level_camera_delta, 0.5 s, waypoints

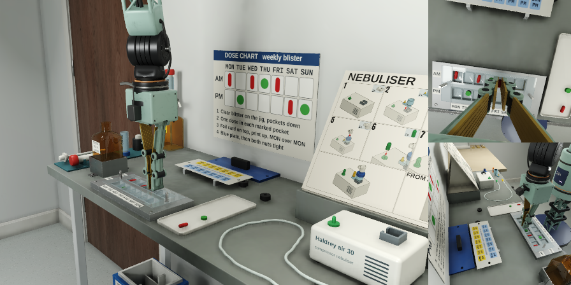R -155 363 1026, 1 100 -1, 67 -1 -75, 8. Camera 408, 0 24 97, 100 0 0

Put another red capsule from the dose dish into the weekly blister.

R501502500501500501506
